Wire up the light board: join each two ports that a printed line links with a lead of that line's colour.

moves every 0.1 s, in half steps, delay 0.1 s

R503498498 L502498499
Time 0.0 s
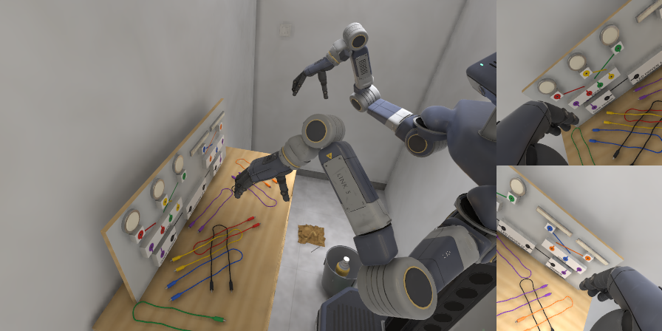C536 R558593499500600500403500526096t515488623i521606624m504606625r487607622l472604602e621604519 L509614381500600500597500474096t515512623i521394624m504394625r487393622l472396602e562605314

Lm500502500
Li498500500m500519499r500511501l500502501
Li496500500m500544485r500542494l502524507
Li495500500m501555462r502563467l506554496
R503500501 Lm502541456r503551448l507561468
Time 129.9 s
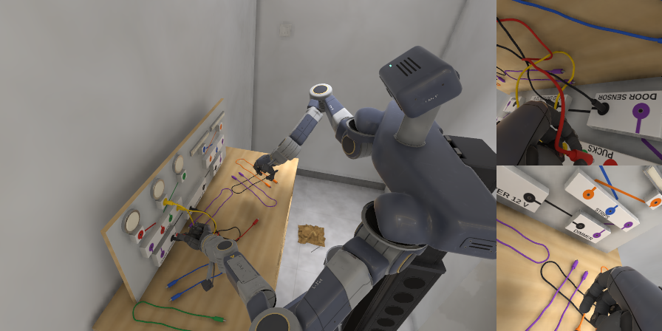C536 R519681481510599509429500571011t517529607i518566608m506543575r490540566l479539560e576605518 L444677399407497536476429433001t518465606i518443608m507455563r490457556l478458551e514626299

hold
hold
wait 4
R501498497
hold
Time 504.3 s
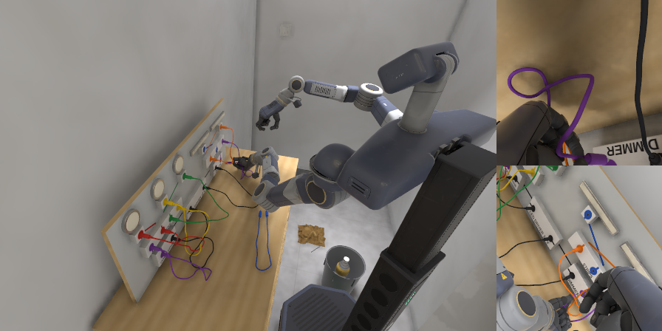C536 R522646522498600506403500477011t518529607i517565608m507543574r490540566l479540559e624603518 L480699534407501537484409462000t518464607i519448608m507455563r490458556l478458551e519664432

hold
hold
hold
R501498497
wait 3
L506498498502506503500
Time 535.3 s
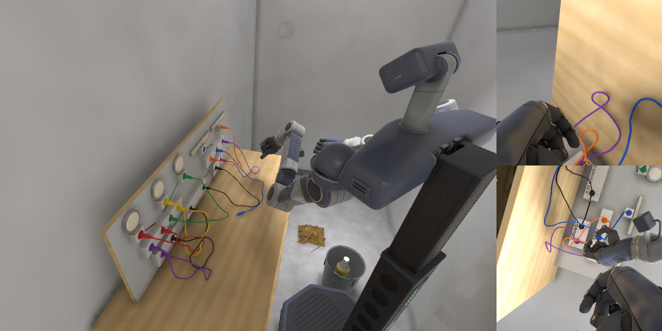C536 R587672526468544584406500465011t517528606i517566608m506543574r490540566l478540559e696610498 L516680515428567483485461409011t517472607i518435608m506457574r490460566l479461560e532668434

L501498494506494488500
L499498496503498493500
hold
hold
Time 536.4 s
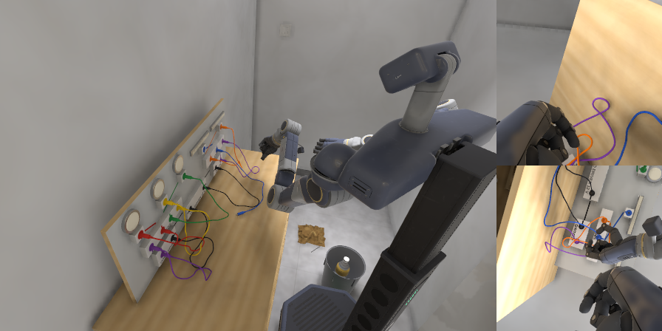C536 R587672526468544584406500465011t517528606i517566608m506543574r490540566l478540559e696610499 L516680514434573483486466407011t517472607i518435608m506457574r490460566l479461560e532669434

B500500504
B499500514
B499500529
B498499543
B498499555
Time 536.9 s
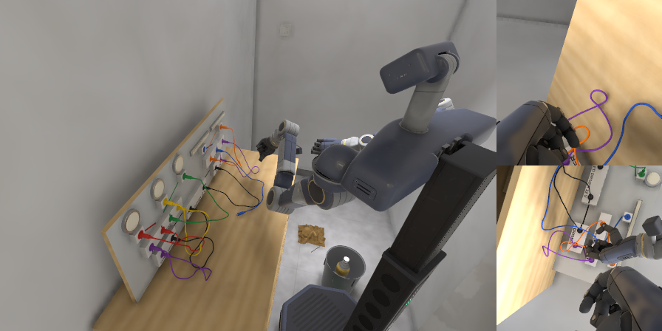C536 R580672525463544582409500459011t517528606i517566608m506543574r490540566l478540559e688610505 L510680508435573479492466406011t517472607i518435608m506457574r490460566l479461560e530669427

B497499564
B497500569
B497499571
B497499570
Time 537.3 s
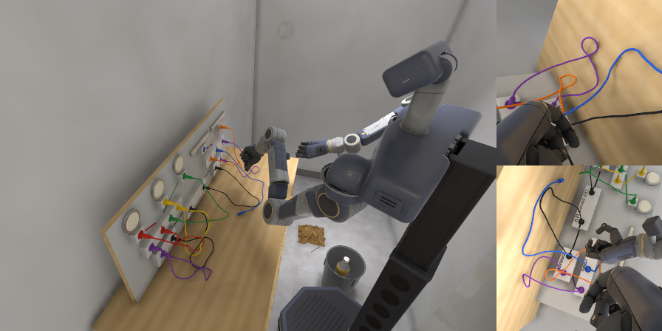C536 R557672516448544573419500442011t517528606i517566608m506543574r490540566l478540559e666610518 L492680486441573467510466406011t517472607i518435608m506457574r490460566l479461560e527669410

B497499565
B498500557
B498500546
B499500532
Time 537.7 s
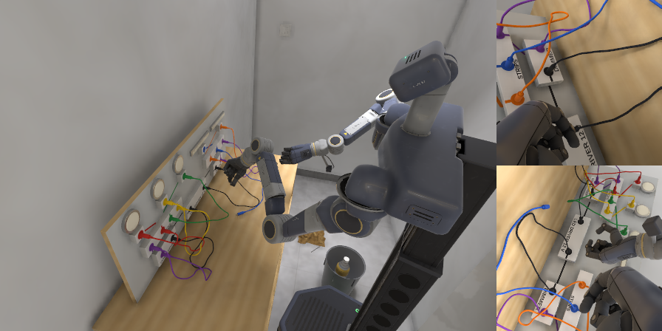C536 R539672504436544563430500429011t517528606i517566608m506543574r490540566l478540559e649610524 L480680464447574457526466409011t517472607i518435608m506457574r490460566l479461560e527669397

B499500517
hold
hold
hold
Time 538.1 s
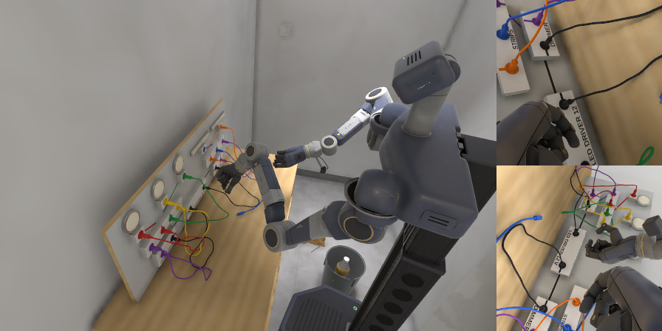C536 R533672499432544559434500425011t517528606i517566608m506543574r490540566l478540559e642610526 L476680455450574454532466411011t517472607i518435608m506457574r490460566l479461560e528669391

hold
hold
R497496495502498503500 L503502498505498497500
R493494493507496507500 L509506499510496493500
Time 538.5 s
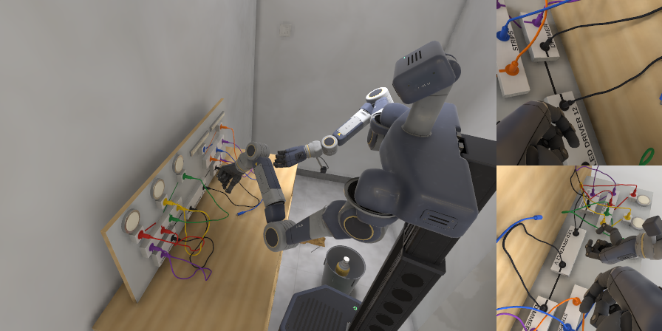C536 R533672499432544559434500425011t517528606i517566608m506543574r490540566l478540559e642610526 L476680455450573454532466411011t517472607i518435608m506457574r490460566l479461560e528669392

R486490490512492514500 L514512500515492490500
R478486489516488520500 L520516501523488484500
R468480486522484528500 L527522501531486478500
R461476483525482536500e527614469 L532530500538486474500
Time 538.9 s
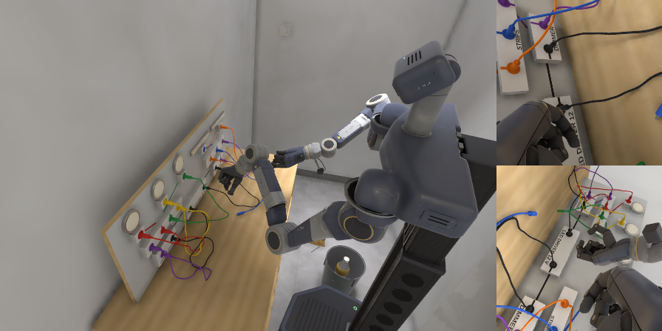C536 R529669498425532558439500421011t517528606i517566608m506543574r490540566l478540559e644619525 L479683456459582461534474410011t517472607i518435608m506457574r490460566l479461560e530671390

R463478485525482536500e512594472 L530534501536488475500
R465480485523484533500e486556488 L527534501533490477500
R468482486519484531500e467522506 L523540501528492481500
R471482486517484527500 L519548499523494484500
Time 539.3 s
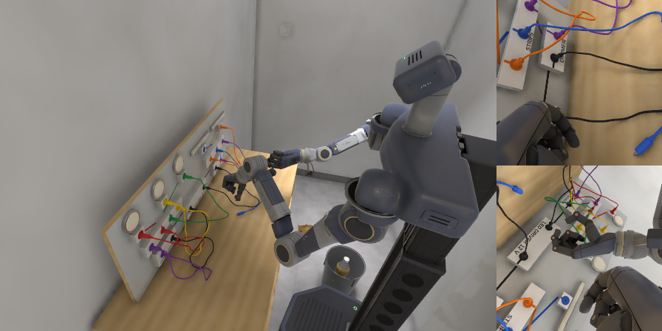C536 R521664495414501551449500414011t517528606i517566608m506543574r490540566l478540559e646637520 L487690458478596481540491409011t517472607i518435608m506457574r490460566l479461560e537678384

R476486487513488522500 L513548498516496489500
R486490490509492516500 L509542499511498495500
R494492495504496509500 L506534498
L503522498502500499500
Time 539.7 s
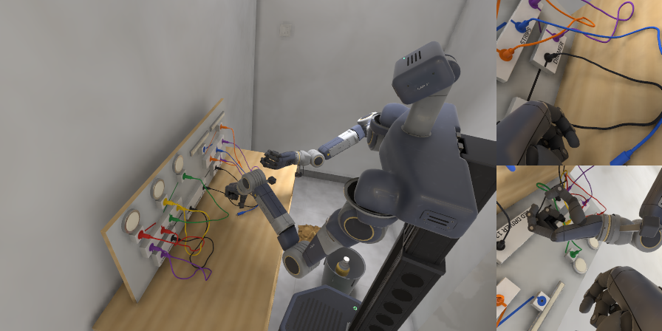C536 R515660493411482542457500410011t517528606i517566608m506543574r490540566l478540559e638637523 L490702459487599494542500409011t517472607i518435608m506457574r490460566l479461560e545683378

R501498497 L501512497
hold
hold
L501500497
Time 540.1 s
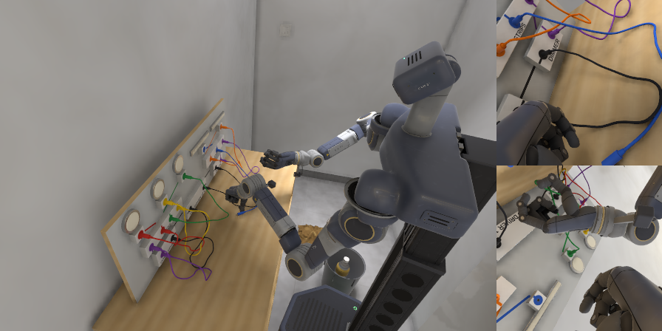C536 R515660493411481542457500410011t517528606i517566608m506543574r490540566l478540559e638637523 L490704459488599494542500409011t517472607i518435608m506457574r490460566l479461560e545683378

L501506497
L502514496500498500500
L502526496500496500500
L502536496501494502500
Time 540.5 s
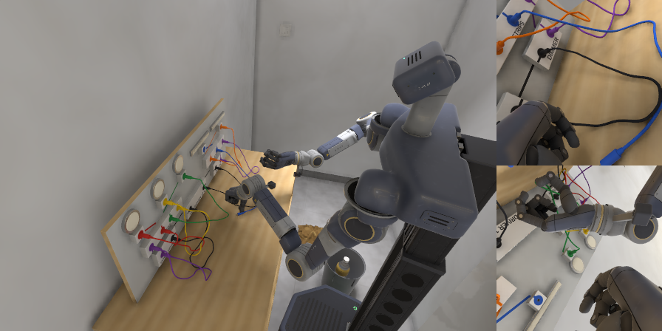C536 R515660493411481542457500410011t517528606i517566608m506543574r490540566l478540559e638637523 L490706458488599494543500410011t517472607i518435608m506457574r490460566l479461560e546683377

L501540497
L501540497
L501536497500500500500
L501528497t500496500i500504500
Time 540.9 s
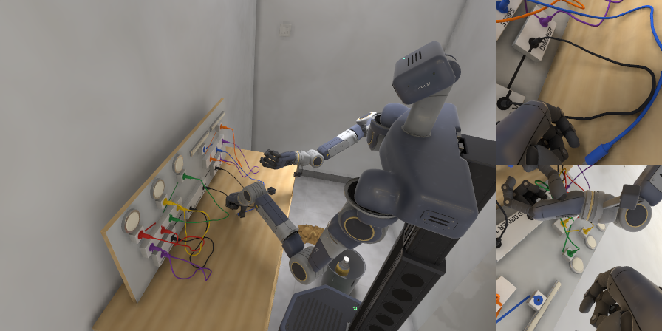C536 R515660493411481542457500410011t517528606i517566608m506543574r490540566l478540559e638637523 L490715458487599494545500411011t517472607i518435608m506457574r490460566l479461560e549685375

L501518497t500495500i500505500
L502508499i500505500
Lt500497500i500505500
L502502496i500505501
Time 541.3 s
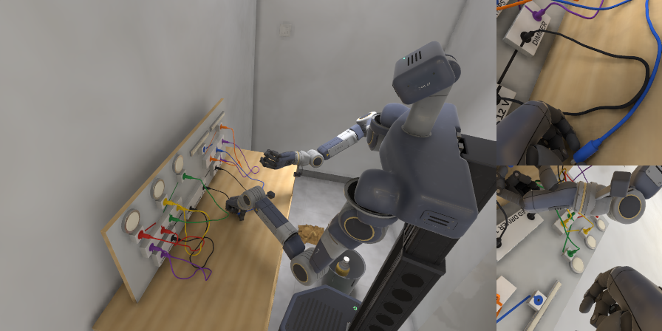C536 R515660493411481542457500410011t517528606i517566608m506543574r490540566l478540559e638637523 L490719458487599494545500411005t517468607i518439607m506457574r490460566l479461560e549685375

Lt500498500
Lt500501499i500501499
Lt501496497i501504497m500500498r500500498l500500498
Lt501492495i502508495m500500497r500500497l501500497
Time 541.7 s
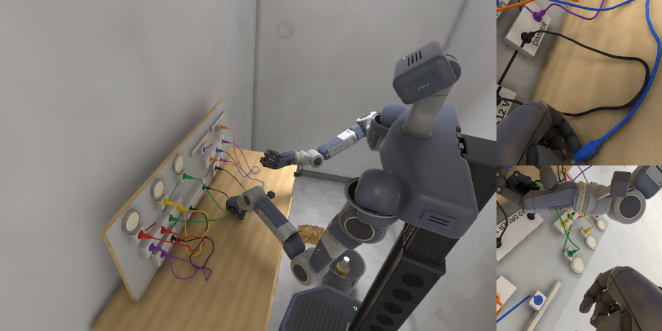C536 R515660493411481542457500410011t517528606i517566608m506543574r490540566l478540559e638637523 L490719458487599494545501411003t517467607i518442607m506457574r490460566l479461560e549685375

L501494497t501491495i502508496m500500497
L501484497t501491495i502509496m500500497r500500497l501499497
L503468501500504500500t501491496i501509496m500500497r500500497
L502456503500510500500m500500497r500500497l500500498
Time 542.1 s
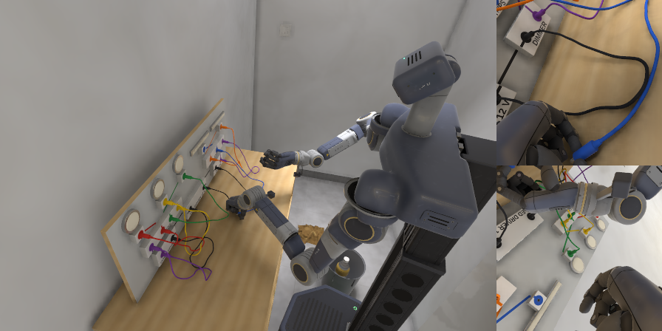C536 R515660493411481542457500410011t517528606i517566608m506543574r490540566l478540559e638637523 L490718458487599494545500411000t518465605i520443607m506457571r490460563l479461557e549685375

L503440508502518499500i501510495m500500497r500500497l500500498
R499500496 L505428511501526497500m500500497l500500498
R496500488 L509422516499536496500m500500497r500499497l500499498
R491502480 L510418522501546494500
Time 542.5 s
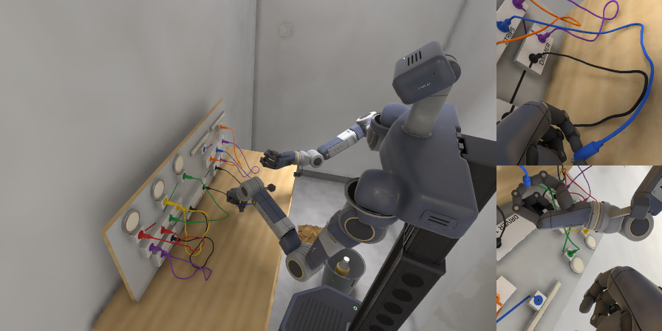C536 R515660492411481542457500410011t517528606i517566608m506543574r490540566l478540559e637637523 L491706460488599496533500406000t518465606i521444607m506457567r490460560l479460554e544683378

R482504464 L510414525501552494500m500499498l500499498
R475506449 L511414526501554494500m500499498r499499498
R467508435e473574468 L511418526501554494500
R464510427e468584457 L512422524500552493500
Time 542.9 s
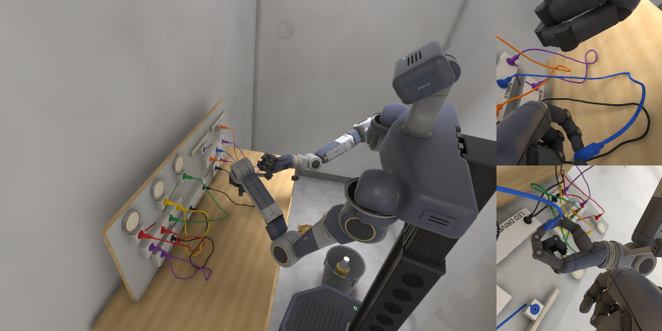C536 R511661486411481542457500410011t517528606i517566608m506543574r490540566l478540559e634645521 L493687466490600500496500400000t518465606i522444607m506456564r490459557l478459552e532674386

R466510431e468576457 L511432519499544496500m500499499r500498499l500499499
R473508441e470560460 L509446516501534497500
R480504458e478542469 L507464510501524497500
R489502474 L503476505499514498500
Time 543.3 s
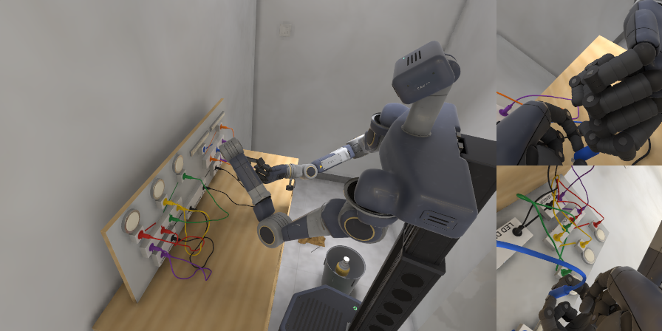C536 R503664471411481542457500410011t517528606i517566608m506543574r490540566l478540559e627663510 L495672472494600503461500408001t518465606i522444607m506455563r490457556l478458551e521661395

R495500486 L503488501499506498500
Lt503491496
L502500499
hold
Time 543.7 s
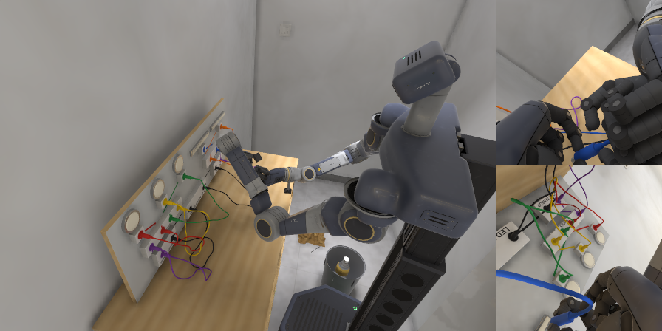C536 R502664468411481542457500410011t517528606i517566608m506543574r490540566l478540559e626665508 L496670472495600502457500410001t518465606i522444607m506455563r490457556l478458550e520659396

hold
hold
R497502499501502497500
R491506501499506496500
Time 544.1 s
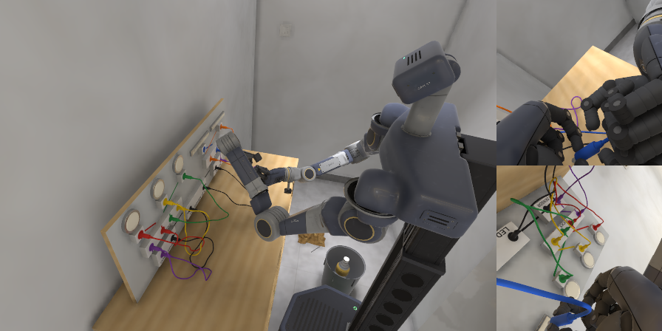C536 R502664468411481542457500410011t517528606i517566608m506543574r490540566l478540559e626665508 L496670472495600502457500410001t519465606i522444607m506455563r490457556l478458550e520659396

R486508505497510495500
R485508503497510495500t500504500i500496500
R488506501499508496500t500505500i500495500e496526469
R493504500499506496500i501495500e495518479
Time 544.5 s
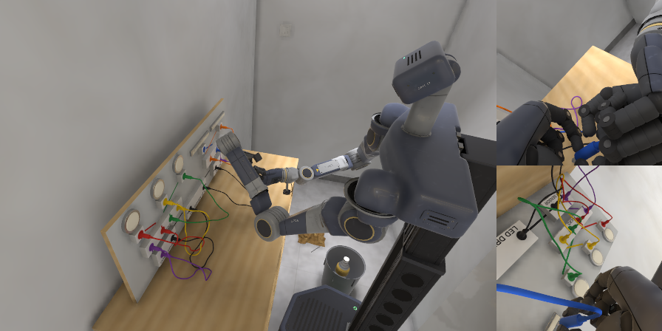C536 R499666470414485548451500413009t517530606i518564608m506543574r490540566l478540559e626672501 L496670472495600502458500409001t519465606i522444607m506455563r490457556l478458550e520659396

R496502501i501495500
Ri501495500
Rt500499500i500495500
Rt500497500i500495500
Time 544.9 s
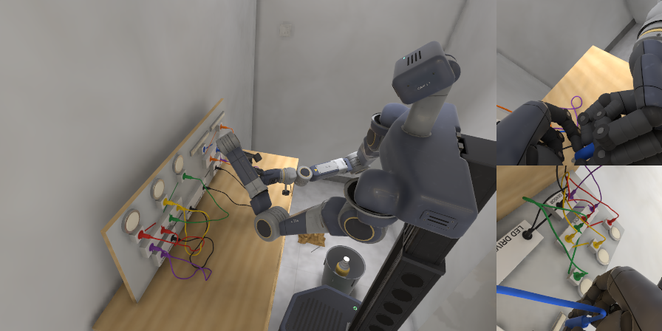C536 R498667470414487550450501414003t517533606i519559608m506543574r490540566l478540559e625673499 L496670472495600502458500409001t519465606i522444607m506455563r490457556l478458550e520660396

Rt500501499i500497498
Rt501508497i501493496m500501498r500501498l501500498
Rt501513494i502490493m501500497r500500497
Rt501513494i502489493m501500497r500500497l501500497
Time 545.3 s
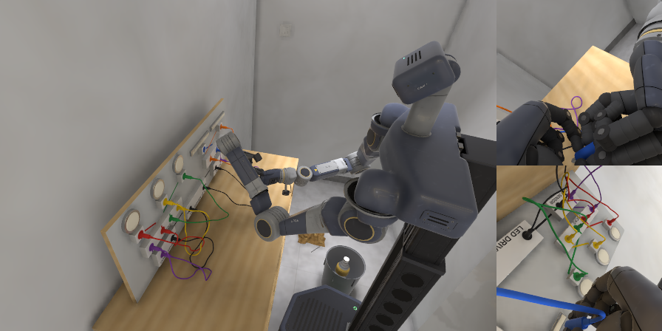C536 R498666470414487550450501414002t517533606i519556608m506543573r490540566l478540559e625673499 L496670472495600502457500409001t519465606i522444607m506455563r490457556l478458550e520660396

Ri502488493m500500497r500500497
Rm500500497r500500497l501500498
Rm500500497r500500497l500500498 Lt502493496i499508495
Rt502512494i496489493m500500497r500500497l500500498 L501498497t501497499i500503499
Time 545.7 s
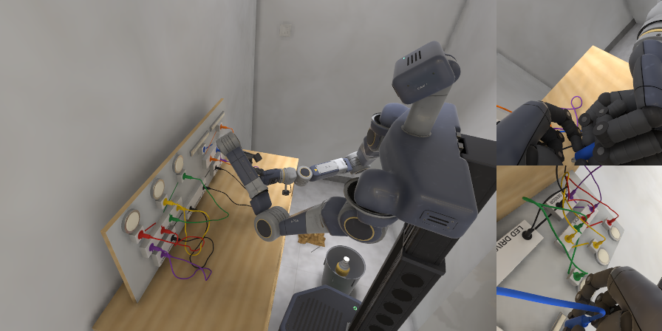C536 R498667470414487550450501413000t517535606i525555608m506543569r490540561l479540555e625673499 L496670472495600502457500409001t519465606i522444607m506455563r490457556l478458550e520660396

R502498499t502508496i494493496m500500497l500500498 L499500498t500501500i500499500
Rt502505498i494496498m500500497r500501497l500501498 L499500498t500502500i500498500
Ri495495497m500500497l500501498 L500498500t500504501i500497500
Rt501503499i500496498m500500497l500501498 L500492500t500507501i500492500m500501502r500501502l500501501
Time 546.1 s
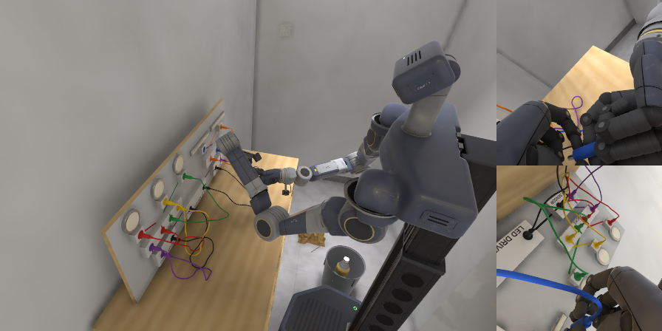C536 R498666470414487550450501414000t518539604i520551606m506544566r490540558l479540553e625673499 L495670472495600502458500409004t519467606i521442607m506455563r490457556l478458550e520659396

Ri500497499m500501498r500501499 L500484500t499507501i498490501m500502506r500502504l500501503
Rt500500502i500499502m500500510r500499509l500498508 L496474501t499505500m500502507r500503505l501502506
Rt499502502i499500502 L492468503t499499499i498499500m500501507r500501506l501501504
Rt500503502 L494474502i498501500m500500506l501503504
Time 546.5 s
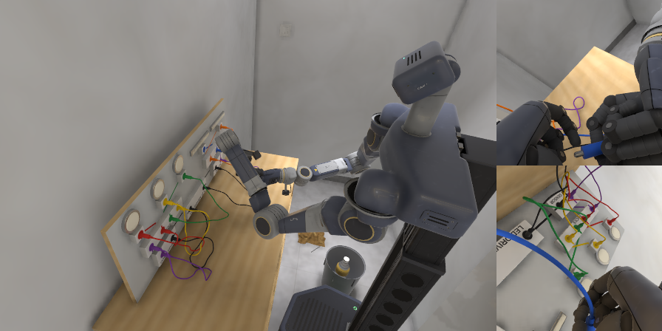C536 R498666470414487550450501414000t518539605i520551607m507544565r491541559l478540553e625673499 L495667473495600502458500409015t518474607i520433608m506457568r490459559l478459554e519657397

Rt500504500 L496480498500498500500r500500502l501501503
Rt501504498i501495497m500500501r500501500l501500500 L495482486500494500500r500500502
Rt501508494i502490493m500500498r500500497l501500497 L496488483500494500500r500500502
Rt502511492i503487490m500500497 L500496490r500500502l500500501
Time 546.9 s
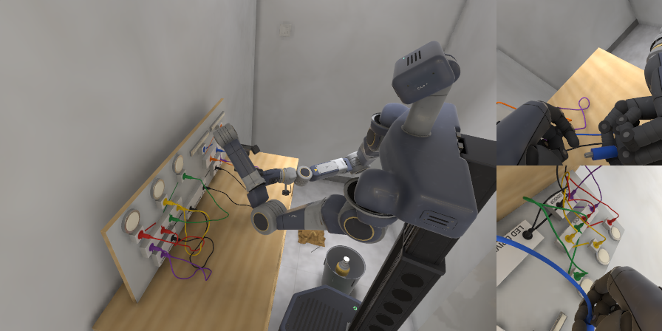C536 R498667470414487550450501414000t517541606i519552609m507543573r490540566l479539560e625673499 L493662472495600502460500408012t518472606i518434608m506457574r490459564l479461558e517655398

Ri503487491m500500497r500500497 Lm500500501r500500502l500500501
Rm500500497r500500497l501501497 Ll500500501
Rm500500497 L503500498503502505500
Rt502510494i502490493m500500497r500500497 L505500497505504511500
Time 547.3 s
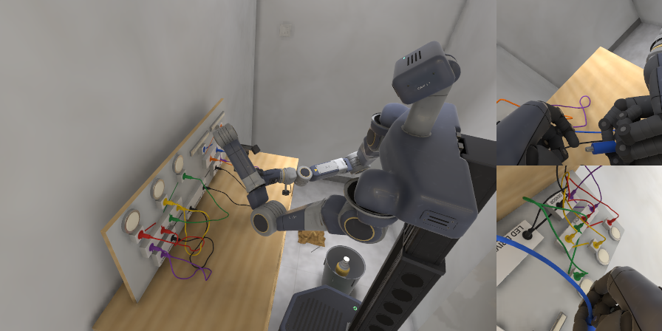C536 R498667470414487550450501414000t517541606i519550608m507543569r491540562l479539556e625673499 L493662471495600502460500408011t518472606i518434608m506457574r490459566l479461559e518656397

Rt502509495i502491494m500500497r500500497l500500498 L507502495510508518500
Rm500500497l500500498 L510502493514510524500
Rt501505497i501494496m500500497r499501497l500500498 L514506493515512529500
Rt501504498i501495497m500501498l500501498 L517506493516512530500
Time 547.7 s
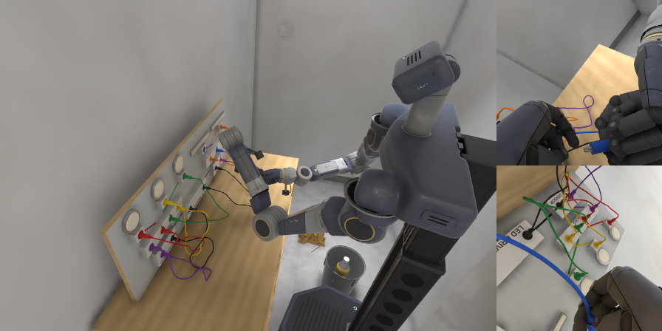C536 R498667470414487550450501414000t517541606i519550608m507544565r491540559l479540553e625673499 L494662471480597511455501411011t518472606i518434608m506457574r490459566l479461560e520662393

L515506494515512529500
Rt501505498m500501499r500501499l500501499 L515506494514510524500
Rt501506497i501494496r500502499l500501499 L511504495510508518500
Rt501508496i501493495 L507502495505504511500
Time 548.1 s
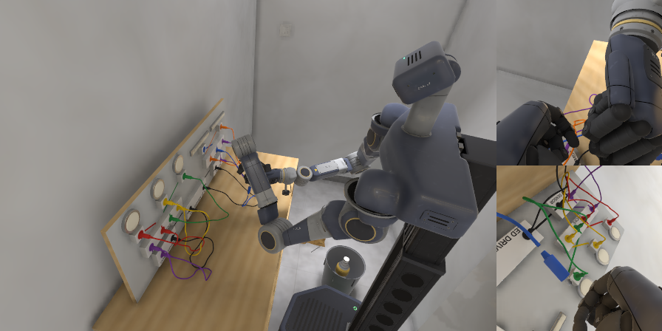C536 R498667470414487550450501414000t517541606i519550608m507545563r490541557l479541551e625673499 L496664471463590524447501415011t518472606i518434608m506457574r490459566l479461560e525668388

Rt502509495i502492494
Rt502510494i502490493r500501500
Rt502511494i501490493 Lt500499500i500502500
Rt502508496i502492495m500501498r500501498l500501499 Lt500495500i500505500
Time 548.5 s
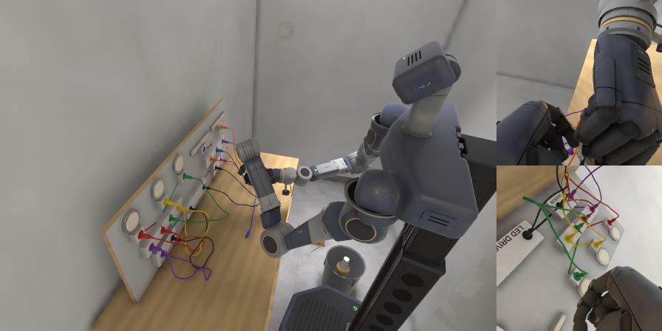C536 R498667470414487550450501414000t517541605i519550608m507545563r490542556l478542551e625673499 L496664471460588525446500416011t518472606i518434608m506457574r490459566l479461560e525669388

Rt501503498i501497497m500501497l500501498
Rt501500500i500499499m500500499r499501499l500501500 Li501505500
Rt501499499i501500499m500499503r500499502l501499502 Li501505500
Rm500499505r500499504l501498504 Lt500499500i501505500
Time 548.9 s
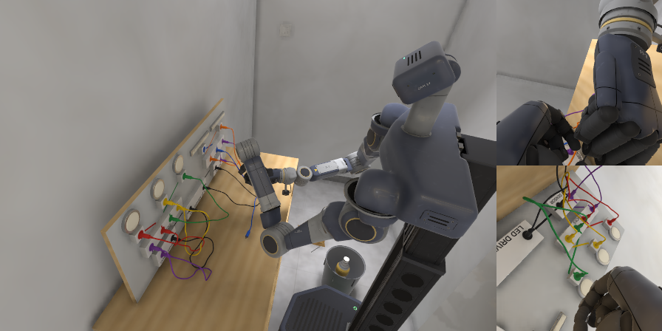C536 R498667470414487550450501414000t517540605i519551608m507545561r490543555l478543550e625673499 L496664471460588525446500416004t518467606i518440608m506457574r490459566l479461560e525669388

Rm500499505r500498504 Lt500498500i500505500
Ri500499499m500499504r500499503l500499503 Lt500497500i500505500
Lt500497500i501505499
Rr500500501 Lt500497500i501504499
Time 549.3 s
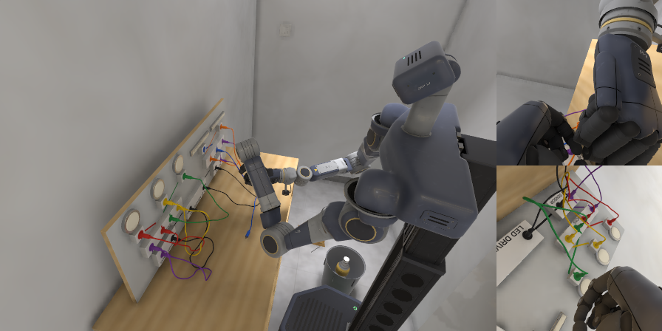C536 R498667470414487550450501414000t517539605i520551607m507544567r490541559l478540554e625673499 L496664471460588525446500416000t518464606i519446608m506457574r490459566l479461560e525669388

Rt500501500 Lt500497500
Lt500497500
Ri500498499 Lt500496500
Rt501502500l501500500 L503500498t500496500
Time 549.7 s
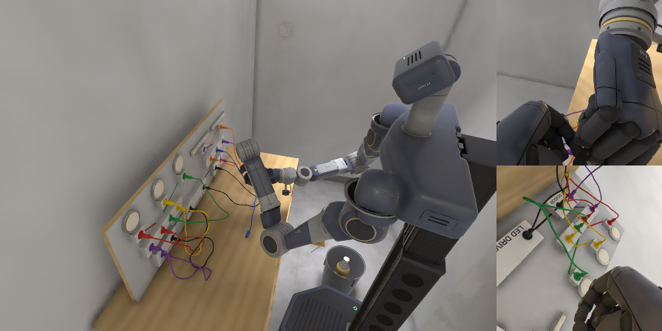C536 R498667470414487550450501414000t517539605i520551607m507544567r490542560l478540555e625673499 L496664471460588525446500416000t518461607i520448608m506457574r490459566l479461560e525669388

Lt500499499
Lt500498498i500503499m500500498r500500498l500500499
Lm500500497r500500497l500500498
Lm500500497r500500497l501500497
Lm500500497r500500497
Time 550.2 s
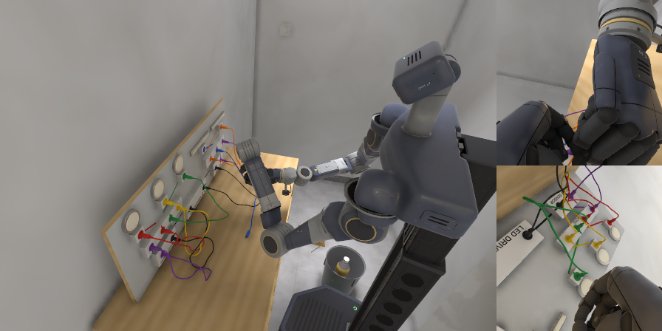C536 R498667470414487550450501414000t517540605i519551607m507544567r490542560l479540554e625673499 L497664471460588525446500416000t517460606i519449608m507457573r490459565l479461559e525669388

Lm500500497l500499498
Lr500499498
Ll500499499
Lm500500499
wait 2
L500496493500496500500t500499499i500501499
L501494487499490498500t501503500i500496500m500500502r500501501l500500501
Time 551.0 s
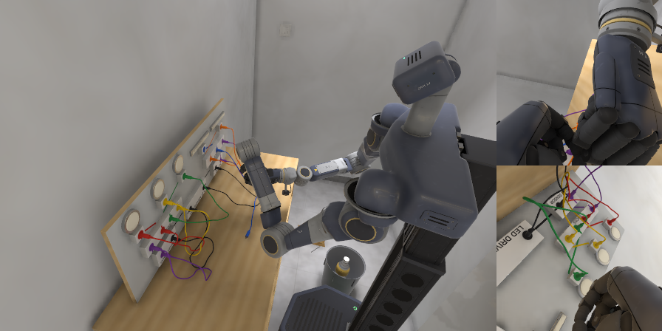C536 R498667470414487550450501414000t517540606i519551607m507544567r490542560l479540554e625673499 L497664470460588525447500415000t517460606i519449608m507457568r490459561l479460555e525669388

Ri500499499 L502492479499480496500t500508500i499489500m500499503r500501503l500501503
L501490470498472494500t500511500i498486500m499499504r500501505l500502503
L501488460498462494500m500500502r500501503l500501503
R502498499t500501499 L502486454497452492500m500500502r500500502
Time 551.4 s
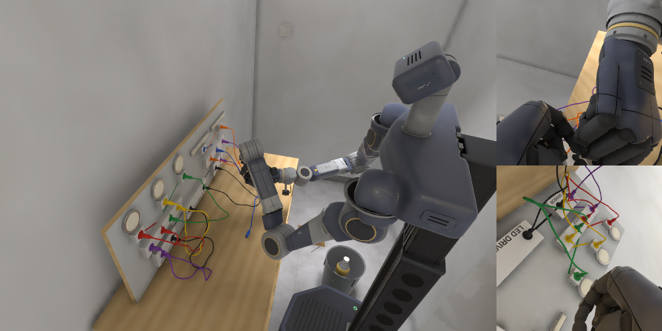C536 R498667470414487550450501414000t517540605i519552607m507544567r490542560l479540554e625673499 L496663466460590519459500409005t517467606i518439608m506456571r490460564l479461558e526670387

R503494508501496502500t500498500i500502500m499500502r500499502l500500501 L501490453496448491500m500500502
R503490522501492502500t500492501i499510501m499500505r500500502l500500503 L500496454498448490500
R506488540501490502500t500488502i498514501r500501504e500444563 L500506458499448491500m500500501
R507484551501486504500i498512500m500500505r500501503e485394605 L500514466500450493500
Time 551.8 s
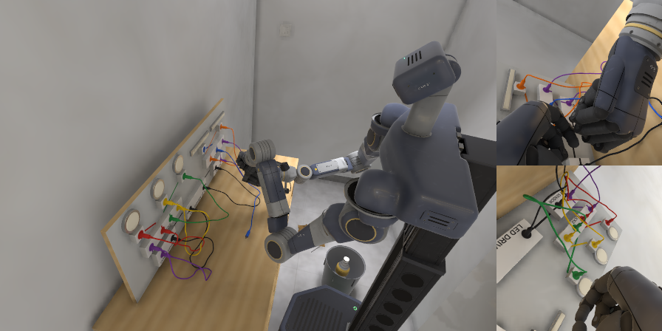C536 R498666472413486547452501412000t517537606i519555607m506543570r490541562l479540556e627672501 L496661456462593502495501400012t517472606i517434608m506456574r490460566l479461559e529673386

R507480556502482506500t500495500m500500502r500500502l500500502 L499526471502450492500
R507478559502480506500i500502500m500500502r500499501 L498538472502448489500
R507480549501484504500r500499501 L499546471503446491500
R506484533499488503500l500499501 L499548471504446492500
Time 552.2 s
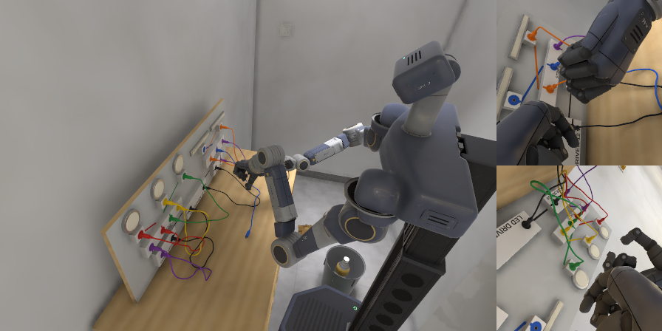C536 R499661486408481534465501406012t517528606i517566608m506543574r490541565l478540559e622639525 L496668448472595489538500408012t517472606i517434608m506456574r490460566l479461559e537678383

R503492515r500499501 L499550471504446492500
R501496504 L499550471504446492500
R500498500500500500500l501500500 L498550472507446493500
Ri500499500 L498550472508446494500
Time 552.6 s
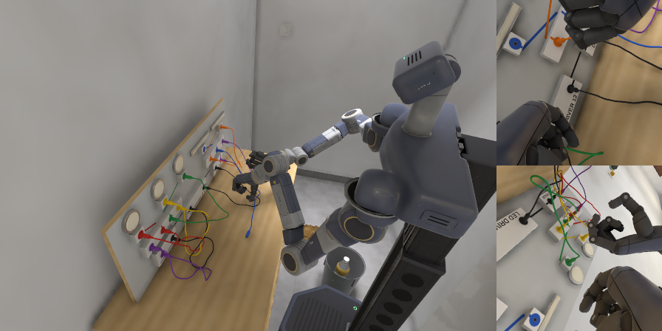C536 R499660489407481531469500405012t517528606i518567608m506543574r490540566l478539559e621635526 L496678443482597484568500427012t517472606i517434608m506456574r490460566l479461559e543681380

L498552472508448494500
L499554474507454495500
L500556478506462498500
L500556483506470498500
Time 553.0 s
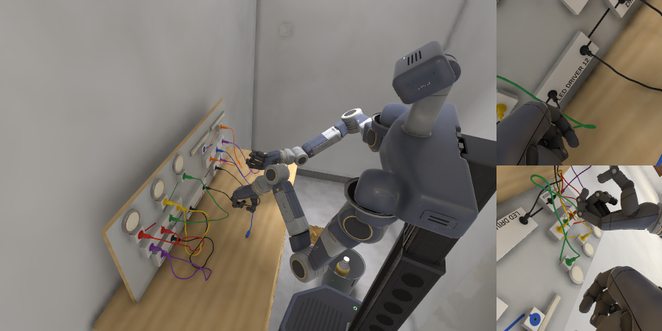C536 R499660489407481531469500405011t517528606i518566608m506543574r490540566l479539559e620635526 L496689437493599485591500458012t517472606i517434608m506456574r490460566l479461559e550684376

L501552487503480498500
L500544493502490499500
L502534496
L501522497501498502500
